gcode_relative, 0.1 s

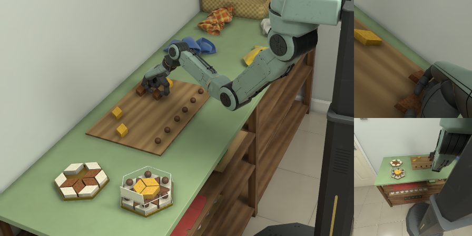R 728 -267 803, 0 0 -100, 100 -6 0, 19, tips 22 29 128, 23 82 130, 8 52 87, -13 49 77. Base. Camera -228 1336 1996, 39 -72 -58, -90 -42 -8

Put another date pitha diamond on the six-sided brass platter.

G91 G1 X0.0 Y0.0 Z0.9 A0.0 B0.0 C0.0 S14.5
M100 (middle) 0.0 0.5 -2.5
M100 (ring) 0.0 0.1 -2.0
